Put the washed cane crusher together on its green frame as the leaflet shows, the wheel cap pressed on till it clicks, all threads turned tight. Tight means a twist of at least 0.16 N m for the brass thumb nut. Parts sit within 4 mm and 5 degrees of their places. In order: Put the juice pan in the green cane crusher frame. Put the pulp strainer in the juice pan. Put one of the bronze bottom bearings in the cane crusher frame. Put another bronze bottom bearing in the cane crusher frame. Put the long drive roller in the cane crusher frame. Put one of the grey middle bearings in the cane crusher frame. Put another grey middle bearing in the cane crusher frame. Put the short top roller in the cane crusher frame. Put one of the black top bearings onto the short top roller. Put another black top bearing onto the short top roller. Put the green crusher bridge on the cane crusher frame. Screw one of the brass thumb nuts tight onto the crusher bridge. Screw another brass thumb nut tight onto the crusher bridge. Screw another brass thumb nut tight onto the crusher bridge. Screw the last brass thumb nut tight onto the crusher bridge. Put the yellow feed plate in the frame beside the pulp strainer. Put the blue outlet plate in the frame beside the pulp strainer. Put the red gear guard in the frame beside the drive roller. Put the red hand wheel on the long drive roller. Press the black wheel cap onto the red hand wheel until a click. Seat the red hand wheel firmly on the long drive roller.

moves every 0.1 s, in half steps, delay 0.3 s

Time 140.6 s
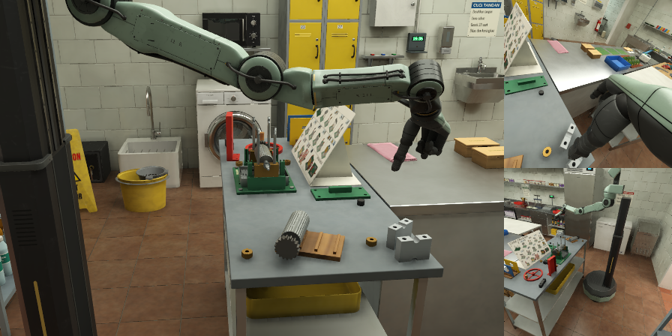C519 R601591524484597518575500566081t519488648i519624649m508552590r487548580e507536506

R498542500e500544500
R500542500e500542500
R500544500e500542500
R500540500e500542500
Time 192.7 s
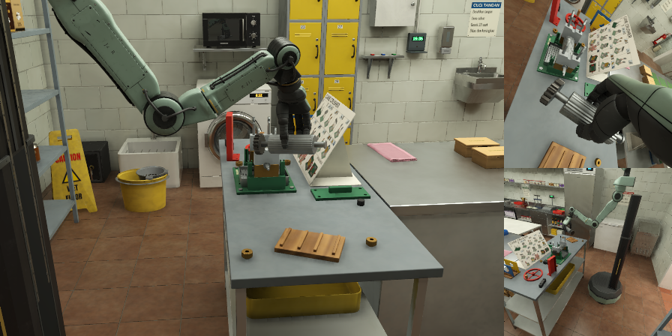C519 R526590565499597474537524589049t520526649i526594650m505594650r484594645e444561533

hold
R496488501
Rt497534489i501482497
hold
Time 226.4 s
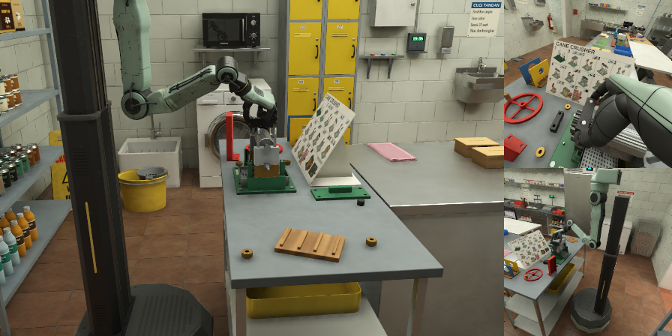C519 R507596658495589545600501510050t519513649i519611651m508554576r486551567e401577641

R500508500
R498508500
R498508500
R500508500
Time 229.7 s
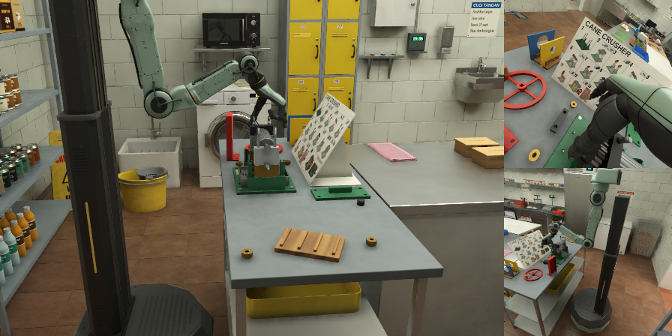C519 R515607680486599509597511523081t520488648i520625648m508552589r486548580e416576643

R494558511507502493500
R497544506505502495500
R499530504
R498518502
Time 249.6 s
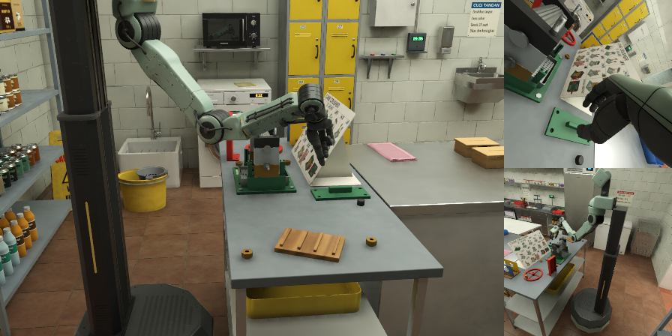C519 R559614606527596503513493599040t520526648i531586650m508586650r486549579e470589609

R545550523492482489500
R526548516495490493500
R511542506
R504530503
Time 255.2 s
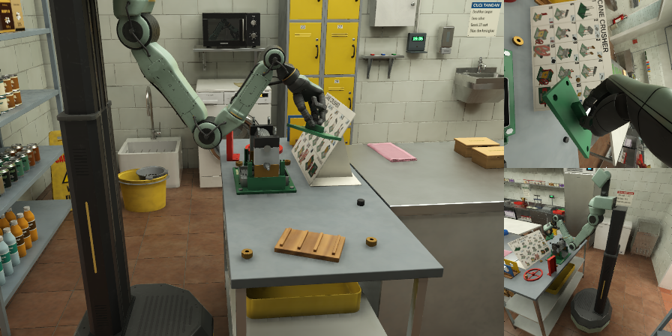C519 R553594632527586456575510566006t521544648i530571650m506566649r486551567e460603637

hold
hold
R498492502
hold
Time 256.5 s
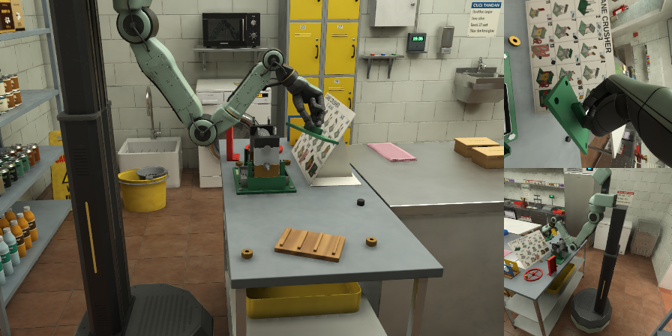C519 R553591635526585454576511564005t519545647i531570650m509568650r486551567e457596640

R498452502e504456503
R496452501e502458502
R496452501t501529487m498484491e502458502
R498450502e504458501
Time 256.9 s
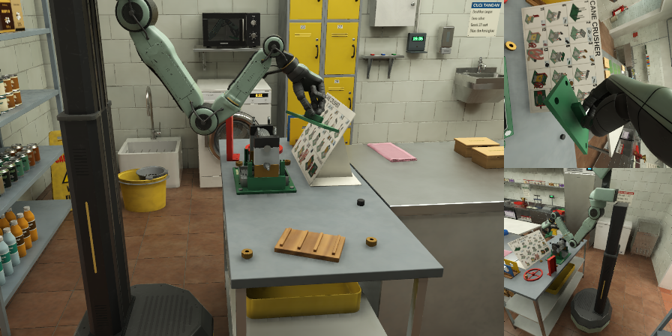C519 R553582635526585454576511564005t519545647i531570650m509568650r486551567e458589640

R498452502e504458501
R498454502e502458502
R498454502e500458502
R496452501e502456502
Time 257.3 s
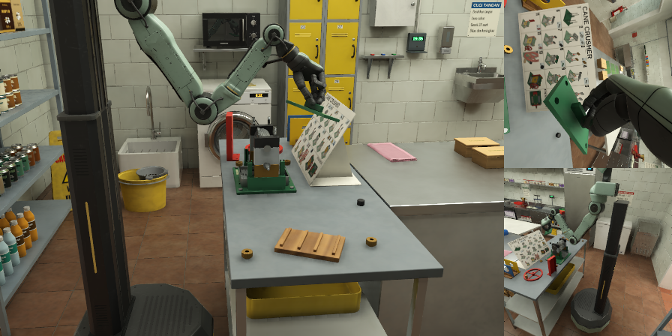C519 R553572635526585454576511564005t519545647i531570650m510568650r486551567e458580640

R496450499e504456501
R498452500e502458500
R498462502e496462501
R498476502e492476501
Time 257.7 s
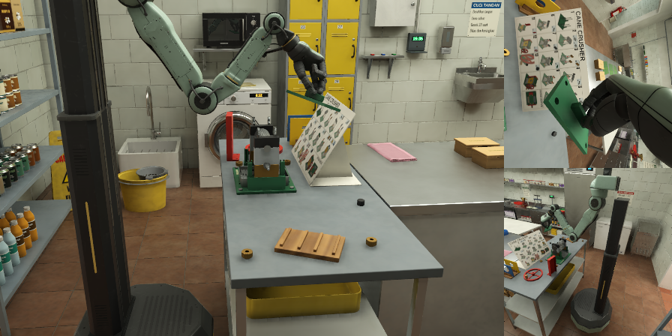C519 R553564635526585454576511564005t519545647i531570650m510568650r486551567e458571640

R496488501e496492501
Re502502500
hold
hold
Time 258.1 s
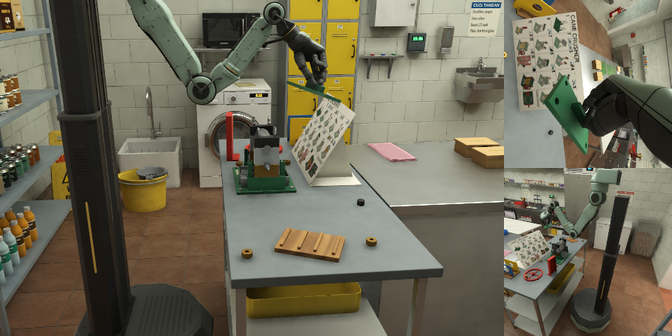C519 R553557635526585454576511564005t519545647i531570650m510568650r486551567e456563640

hold
R483496504500504500500
R469504506502508500500t502529488i497482493
R453514505504514499500
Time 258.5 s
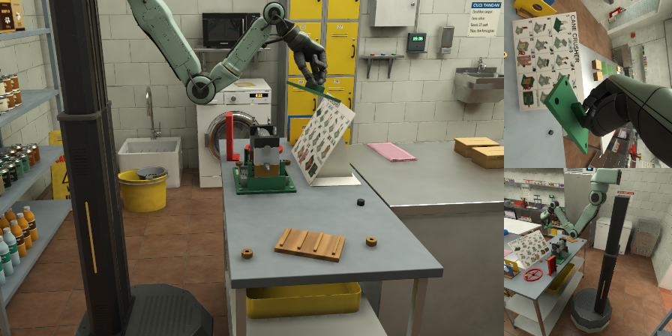C519 R553557635526585454576511564005t519545647i531570650m510568650r486551567e457563640

R442520508504520499500m497483490
R434524509506526499500
R430524510508532499500
R430526508510534499500
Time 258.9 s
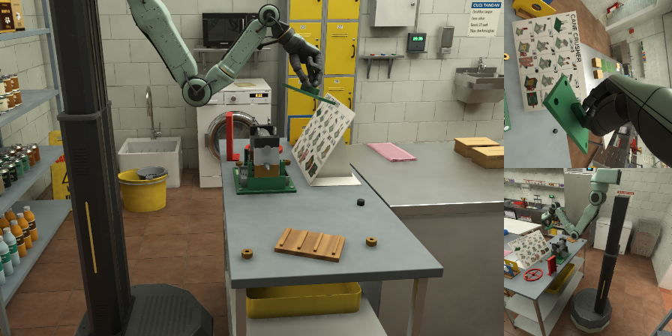C519 R547560635524586454580509559005t519545648i531570650m510568650r486551567e451566640

R432526509510532499500
R430526508508532499500
R428526508508532499500
R432530509508528499500
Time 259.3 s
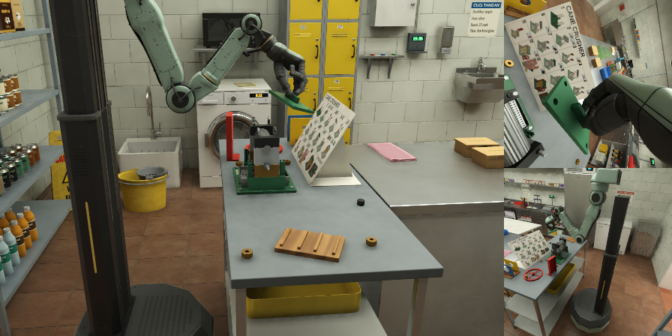C519 R530568637513589456593504537005t519544648i531570650m509568650r486551567e432573643

R443530506506522499500
R457528504504514501500
R471524504502508500500
R486520502t503530486
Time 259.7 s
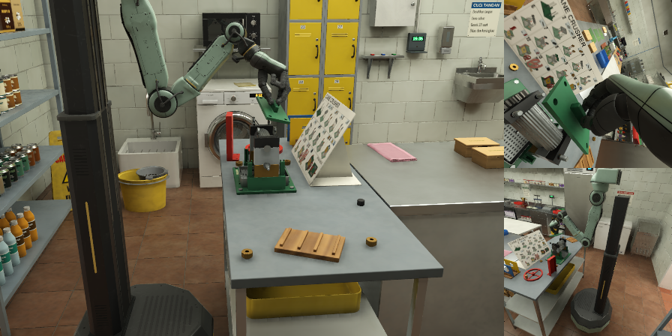C519 R517575639506591459598501518005t519544648i531570650m509568650r486551567e420576642

R494512501
R496508501t505522490i498489496m498489496
Rt504517493i498492497m499491497
Rt501490504i501506502m500504503r501497512
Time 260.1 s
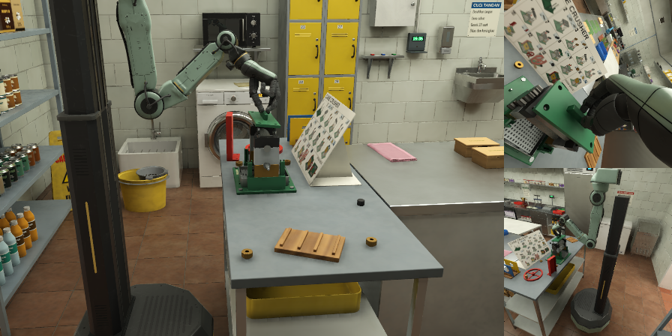C519 R510581639504592460599500511000t519554645i530562648m509563647r486551567e410576641

Rt501494504m501500502
R496512499t501490504i501506502m500506502r500499507
R498502500500500502500t502485503i500506500m500508500r500500503
R498492498502500500500t502478503i500508500m500511500
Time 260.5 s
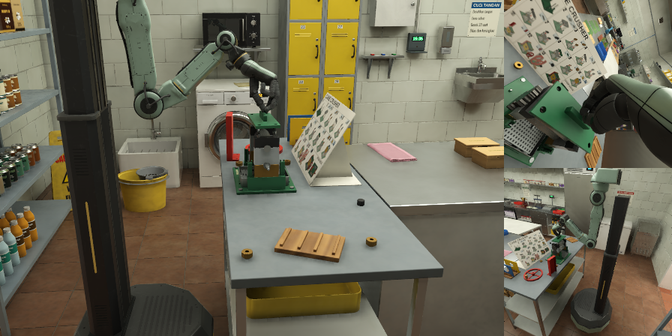C519 R510580640504592461599500511000t518552646i530565649m508565649r487549574e410576641

R499488496514498502500t502478501i500510500m500511500
R497490493528496504500t500489499i500511500m500510500
R497492492534496505500t500497499i500507500
R497494492536496505500
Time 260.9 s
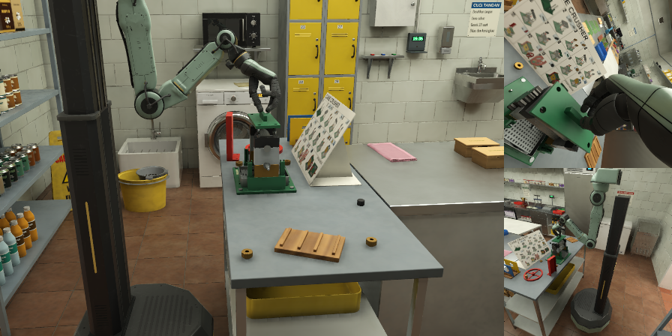C519 R510580640505592461599500510014t520539649i531572649m508572650r487548579e410576641

R497496492536496505500
R497496492532496504500
R499496496520498503500
hold
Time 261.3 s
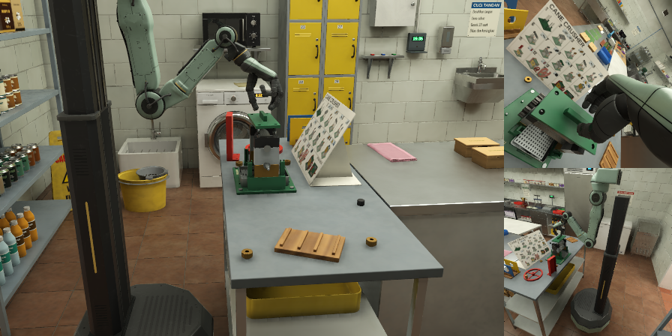C519 R509578639502599487599500514034t520529648i531582650m508582650r487548580e414576640

R500500500
hold
hold
R500522498502498502500
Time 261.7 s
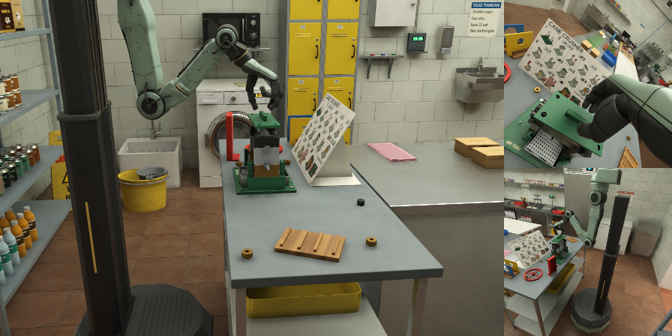C519 R509578639500600499599500515034t520529648i531582650m508582650r487548580e415576639

R500542498
R500538500
R500522500
R500510500500500500500
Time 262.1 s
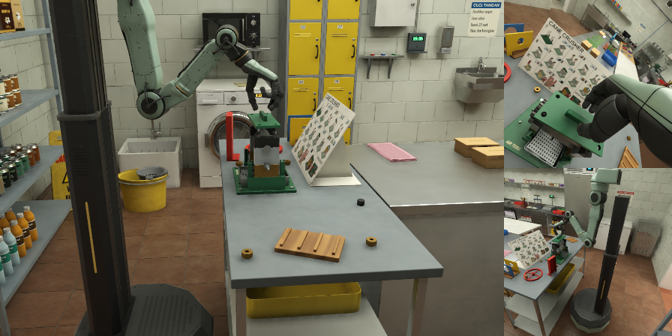C519 R509581638499600500599501516034t520529648i531582650m508582650r487548580e413576639

hold
hold
Rt499501500i500499500m500499500
Rt499504500i500496500m500495500
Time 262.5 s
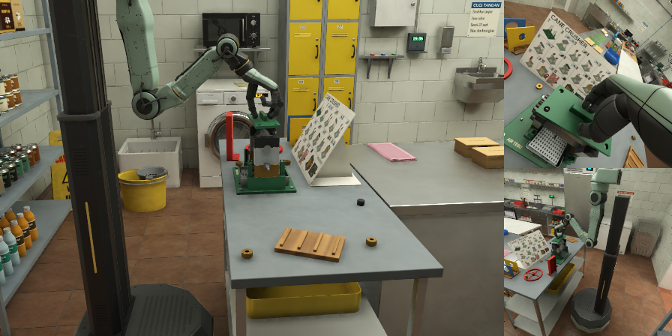C519 R509585638499600500599501516034t520529648i531582650m508582650r487548580e411576640

hold
Rt500504500i500496500m500495500
Rt500503500i500496500m500495500
Rt500503500i500496500m500495500
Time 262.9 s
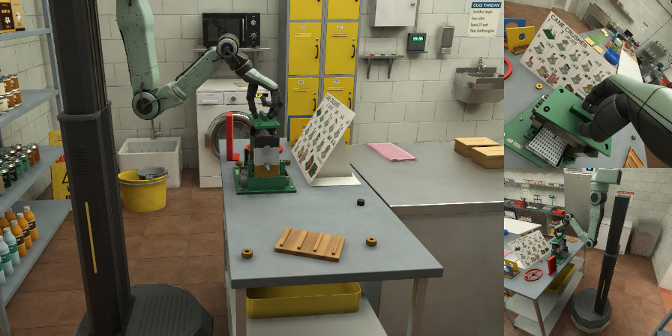C519 R509585638499600500599501516027t519532648i531579650m508578650r487548580e411576640

Rt500503500i500496500m500495500
Rt500504500i500496500m500495500
Ri500496500m500495500
Rt500504500i500496500m500501500
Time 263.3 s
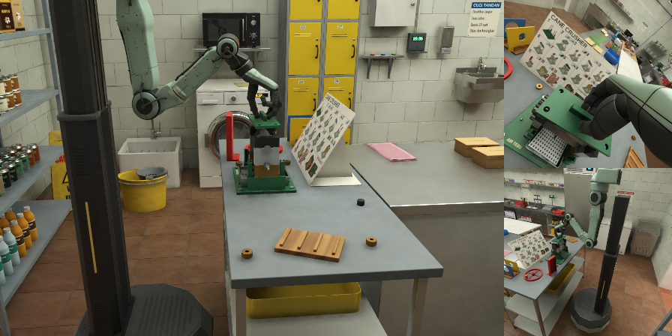C519 R509585638499600500599501516020t519535648i531575650m508573650r487548580e411576640

Rt500504500i500495500m500501499
Rt500504500i500501500
Rt500505499i499497499m500496499
Rt502517494i498490496m499490496r500500497
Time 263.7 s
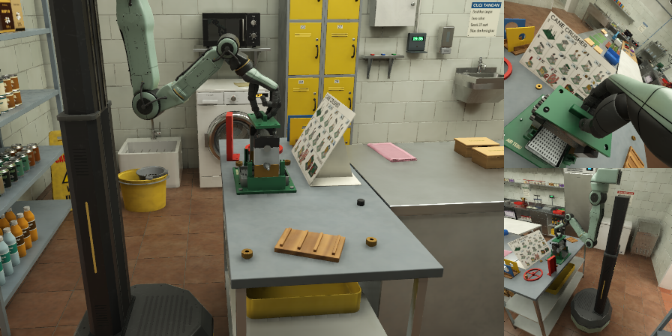C519 R509585638499600500599501516012t520539648i531571650m508571650r487548580e411576640

Rt503528488i497483493m499484493r500500496
Rt504531486i497482493m499483492
Rt504531486i497482493r500500496
hold
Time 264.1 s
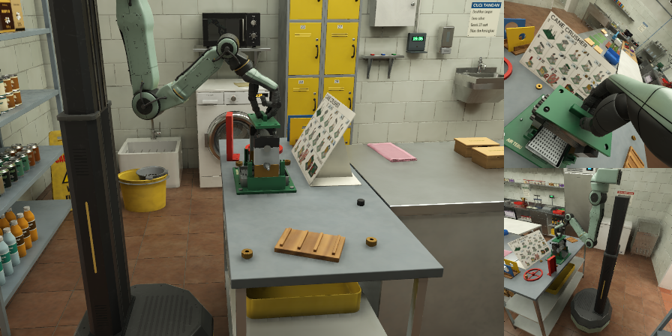C519 R509585638499600500599501516008t520542648i531570650m508570649r487548577e411576640

Rr500500497
Rr500501497
hold
Rr500501497
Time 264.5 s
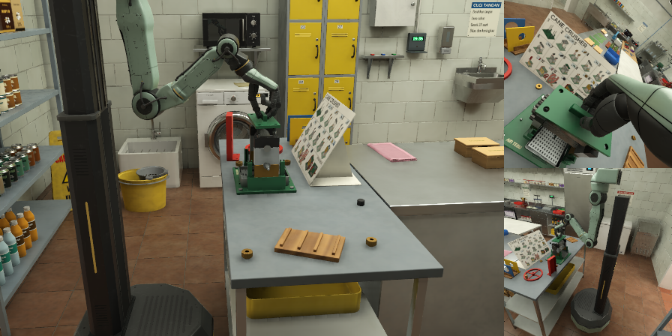C519 R509585638499600500599501516008t520543648i532570650m510570649r487548573e411576640

R500492502
R500486502r499501498
R502484498500508498500
R505486497498514498500i496483493r500501498
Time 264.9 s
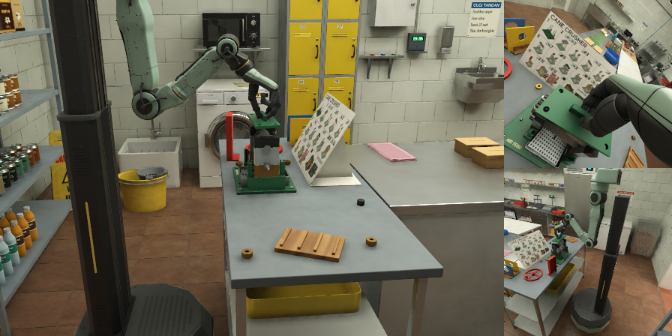C519 R509585638499600500599501516008t520543648i532569650m510570649r487550570e411576640

R503488496
hold
R500484500
R500486500
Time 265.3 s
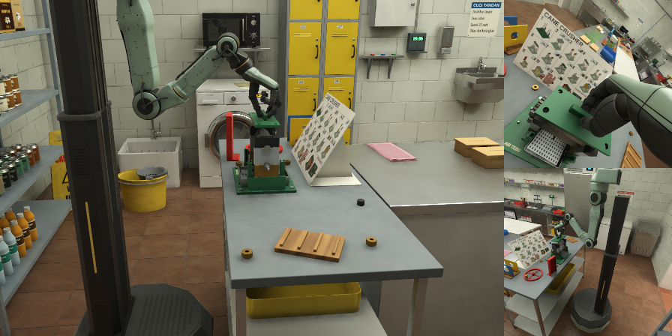C519 R510584638500600499599500510008t520543648i531569650m510570650r487551567e411576640

hold
hold
hold
hold
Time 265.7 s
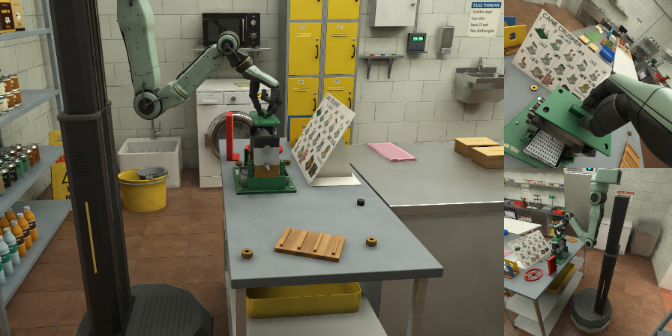C519 R510583638500600499599500510008t520543648i531569650m510570650r487551567e412576640

R498494500500502500500
hold
R498492502m497483491r500501500
hold
hold
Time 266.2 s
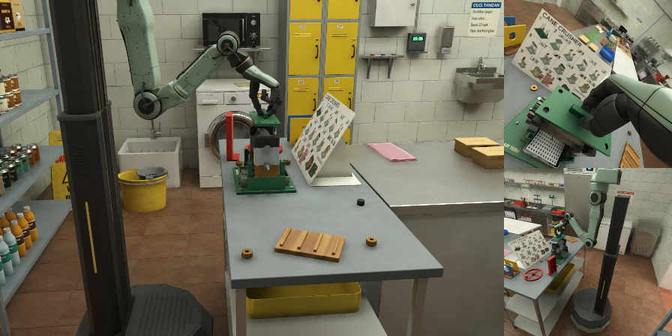C519 R510583638500600499600500509008t520543648i531569650m510570650r487551567e412576640

hold
R498496500500500498500
R496500501501498494500
R496502501
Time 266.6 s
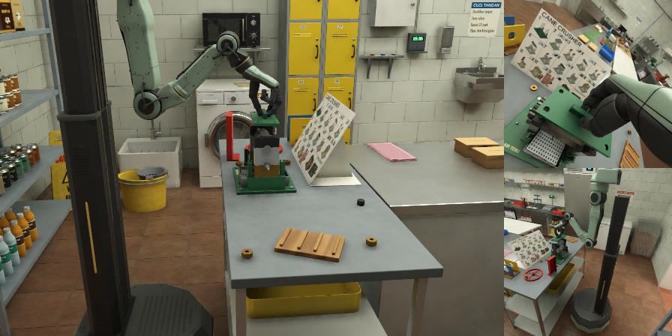C519 R510583638500600499600500509008t520543648i531569650m508570650r487552567e412576640

R496502501
R498504500
R500506500
R498504500
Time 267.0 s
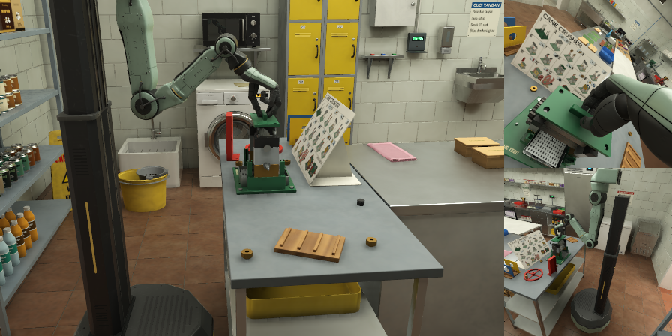C519 R510584638502600500599498510008t520543648i531569650m508569650r487552567e409576640

R498504500498500498500
R498504500
R498504502
R498502502
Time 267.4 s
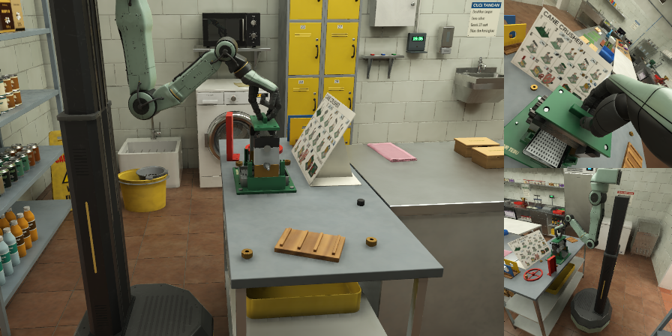C519 R510587638502600499599498510008t520543648i531569650m508569650r487552567e406576640

R498504500
R498504500
R498504500
R500502500
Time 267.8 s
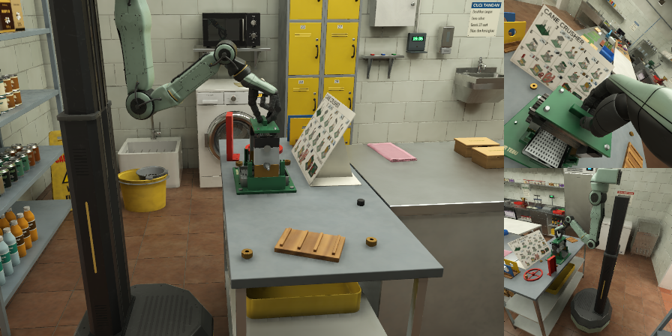C519 R510590638503600499599497510008t520543648i531569650m508569650r487552567e404576641

R498504500
R498502500
R498498500
R498492500
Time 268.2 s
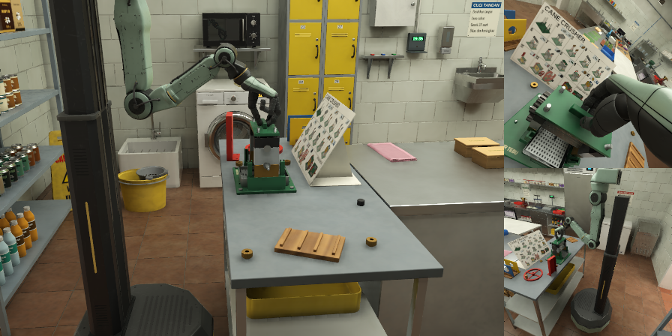C519 R510592638503600499599497510008t520543648i531570650m508569650r487552567e403576641

hold
hold
hold
hold
hold
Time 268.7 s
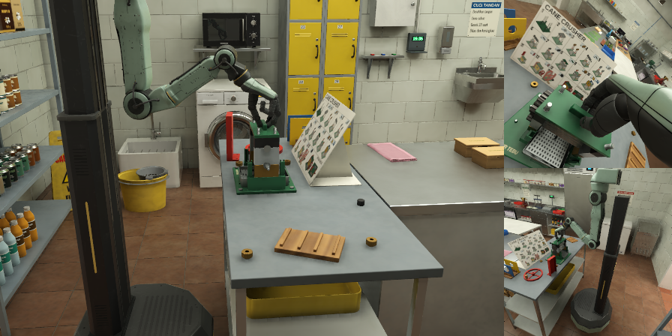C519 R510593638503600499599497510008t520543648i531569650m508570650r487552567e403576641

Rt503525491i498486495m499486493
R500496500t501510497i499495498m500495498
Rt500499500i499500500m500501500
R498492502i499501500
R498482502i500501500
R498470500t500500499i500501500m500501500
R498452500t500498500i500502500m500502500
R505438505500502502500t500494500i500506500m500506500r500499503
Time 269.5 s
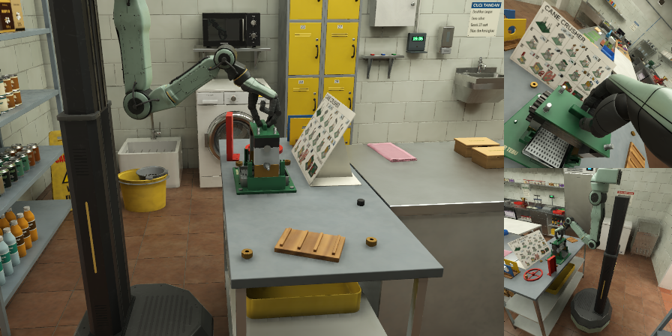C519 R510592638503600499599497510012t520540648i530571650m508571650r487552567e403576641

R531452523502508502500t500491501i500509500m500509500r500497507
R561478541502516502500t500489501i500511500m500511500r500497508
R578508551500522502500t500489501i500511500m500511500r500498507
R583528558500524500500t500491500i500509500m500509500r500500505
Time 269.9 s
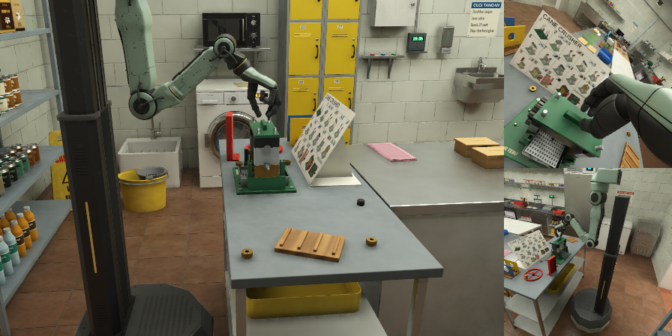C519 R511581639503600499600497508019t520537648i531575650m508575650r487551569e413576640

R580540562502526500500r500500504
R572546563502530500500
R563554566500532498500
R555562568500532498500
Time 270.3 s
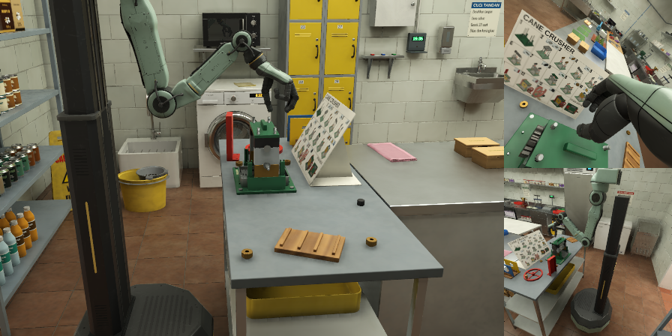C519 R528584651501600499600499492045t519524649i531589650m508589650r487548578e427574643

R536570572500532500500
R518578571500532500500
R499584566500532498500
R481586560502532498500
